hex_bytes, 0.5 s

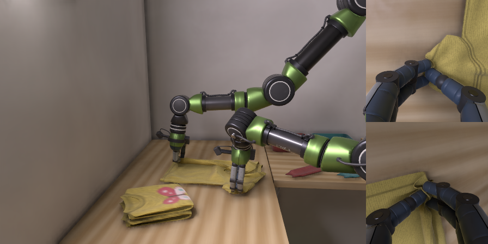R -30 433 1246, 1 83 56, 26 -54 80, 0, tips 0 -9 144, 12 3 147, -12 4 146. L 158 443 968, -10 99 3, 31 0 95, 0, tips 0 6 144, 12 -3 147, -12 -3 146. Base. Camera 467, -1 23 97, 100 3 0

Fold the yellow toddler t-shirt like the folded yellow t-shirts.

81A7617CC800800800FFF800800800800800800800800800800800800800800800FFF800800800800800800800800800800800800
